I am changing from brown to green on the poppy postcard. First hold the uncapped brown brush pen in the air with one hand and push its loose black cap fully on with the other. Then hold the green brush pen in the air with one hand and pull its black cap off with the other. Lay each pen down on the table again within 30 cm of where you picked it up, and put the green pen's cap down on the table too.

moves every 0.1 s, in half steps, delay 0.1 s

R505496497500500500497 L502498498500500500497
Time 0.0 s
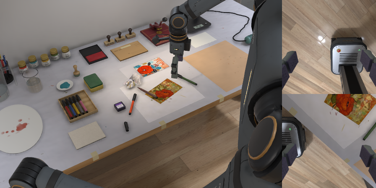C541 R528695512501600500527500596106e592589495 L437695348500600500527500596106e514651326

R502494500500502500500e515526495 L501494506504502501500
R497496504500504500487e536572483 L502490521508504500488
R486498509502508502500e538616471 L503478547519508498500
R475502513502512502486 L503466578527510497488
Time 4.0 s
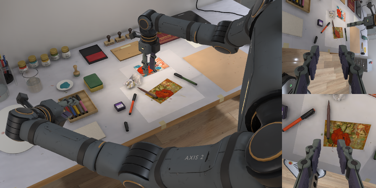C541 R500706528498600502566500575030e565640477 L438668429526555579553423536036e497636349

R503550496e494552499 L503550496e496546501
R503548496e494552499 L503548496e496546501
R502548498e492552498 L503548496e496546501
R500546498e494552499 L503546496e496546501
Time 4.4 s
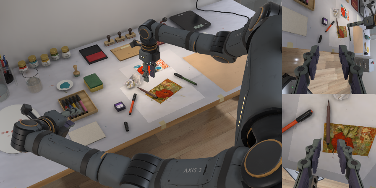C541 R500716528498600502566500575030e565649477 L438678429526555579553423536036e497645349

R500540498e496550501 L503540496e496546501
R501526496e500542502 L503528496e498540502
hold
hold
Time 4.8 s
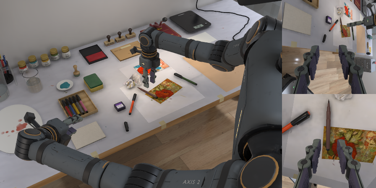C541 R500723528498600502566500575030e565658477 L438685429527555579553423536036e497654349

R502498498
hold
hold
hold
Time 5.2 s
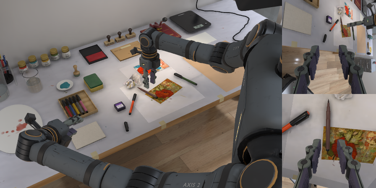C541 R500724528498600502566500575030e565659477 L438686429526555579553423535036e497655349

R496508501500500500494
R491522506502500500493
R481544513
R475558515
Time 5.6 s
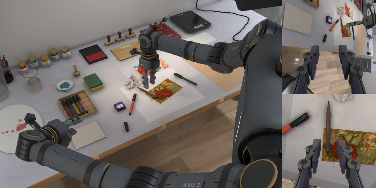C541 R499725529498600502566500575029e563659477 L438686429526555579553423536036e497655349

R477558512
R485546505502500500500 L502498498
R496532501
R500520498
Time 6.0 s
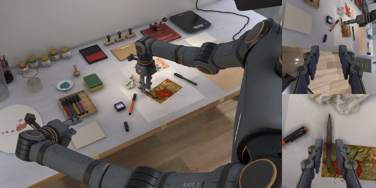C541 R495735532498600501566500575023e552657474 L438686429526555579553423536036e497655349

hold
hold
hold
hold
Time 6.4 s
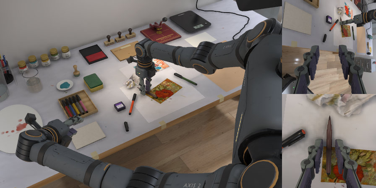C541 R495737532498600502566500575023e549656474 L438686429526555580553423535036e497655349

R503500496
R503496496500500500490
R503496496500500500490
R503496496500500500490
R505496497500500502491
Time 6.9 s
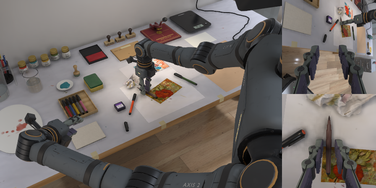C541 R495737532498600502566499575017e549656474 L438686429526555579553423536036e497655349

R503496496500500502493
R503496496500500500493
R503496496500500500494
R503496496500500500495
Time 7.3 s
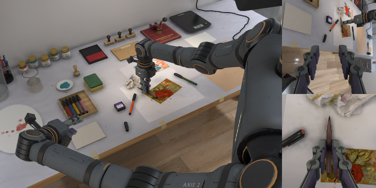C541 R495737532498600502566500575010e550656474 L438686429526555579553423535036e497655349

R503496496500500500495
R503490496500500500495 L502498498
R503482496
R499464494500502502500
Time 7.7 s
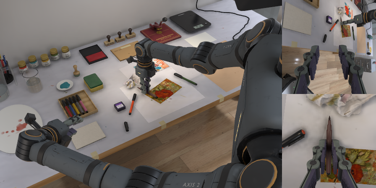C541 R495737532498600502566500575009e550656474 L438686429526555579553423536036e497655349

R494448487 L502498498498500500500
R482438466495504505500 L502498498
R468438443490508508500
R452442421486512511500
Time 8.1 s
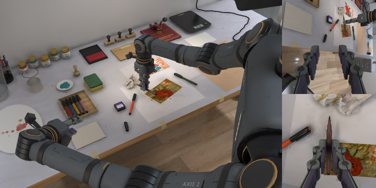C541 R493730530497600502567501574009e555658474 L438686429527555579553423536036e497655349

R439448407483514513500
R432452397481516515500
R429452394481516515500
R429452392480516517500
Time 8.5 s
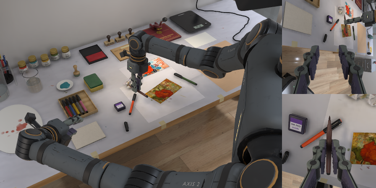C541 R484721516490599494572511568009e557661473 L438686429527555579552423536036e497654349

R429450392480516517500
R429452392480516517500
R429450392481516515500
R429450392481514515500
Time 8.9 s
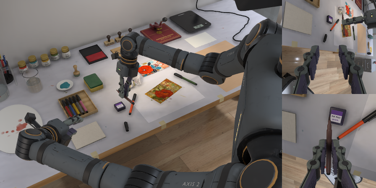C541 R472713499479597486577525559009e556664468 L438686429527555579552423536036e497654349

R429450394482514517500
R429452396482516517500
R430452397482516517500
R430450397482516517500
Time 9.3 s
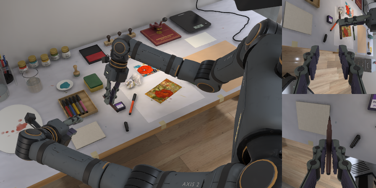C541 R459706481469593479579537549009e551667462 L438686429527555579552423536036e497654349

R430450397482516517500
R432452399483514515500
R437456404483514513500
R450464423488510512500
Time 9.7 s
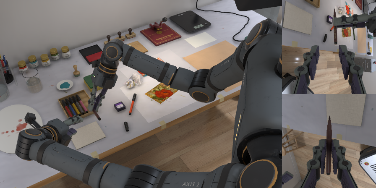C541 R447698464459587473579549537009e545670453 L438686429527555579552423536036e497654349

R466472444490508508500
R481482470
R494490487497502504500
hold
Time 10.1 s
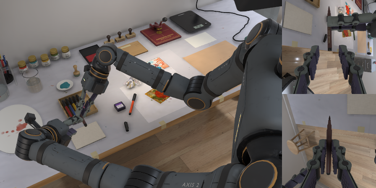C541 R439693453453583470578555529009e541671446 L438686429527555579552423536036e497654349

hold
hold
hold
L505504505502500500500
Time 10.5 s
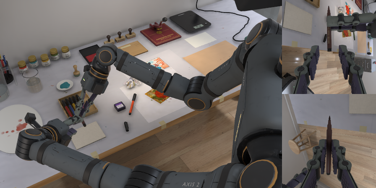C541 R439693453452582470578556529009e541671446 L438686429527555579552423536036e497654349

L509510516
L515518529
L517522538
L517524538
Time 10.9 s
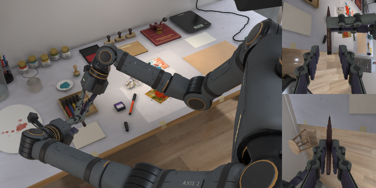C541 R439693453452582470578556529009e541671446 L439688433527555579552423536036e497654350

L514522531
L510514520
R501498496 L510508512
L507504505
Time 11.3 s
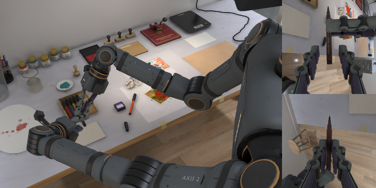C541 R439693453452582470578556529009e541671446 L441692438527555579552423536036e497651353

hold
hold
L503496496
L503496496502500500464
hold
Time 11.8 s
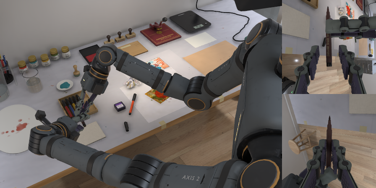C541 R439693453452582470578556529009e541671446 L441693439527555579553423536036e497651354

hold
hold
hold
hold
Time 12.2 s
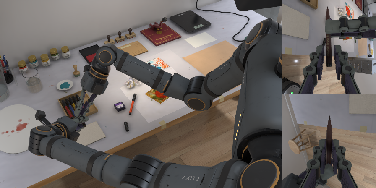C541 R439693452452582470578556529009e541671446 L441693439527554580553423535011e497651354

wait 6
L505496497
hold
hold
L505496497500500500500
hold
hold
hold
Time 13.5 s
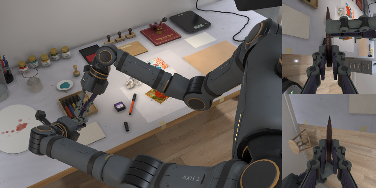C541 R439693453452582470578556529009e541671446 L441693439526555580552423536009e497651354

R500498498500500500521
hold
hold
hold
hold
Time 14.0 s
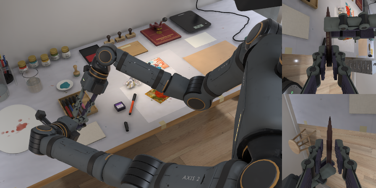C541 R439693453452582469578556529028e541671446 L442693439527554580552423535009e497651354

hold
R506494499
R510486502
R517474507
R526462513
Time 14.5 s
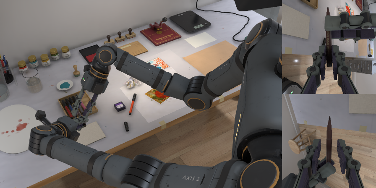C541 R440692453452582469578556529030e541671446 L442693439527554580552423535009e497651354

R537468519503502494500
R546488525506504489500
R555522533510508480500
R564556537514510472500
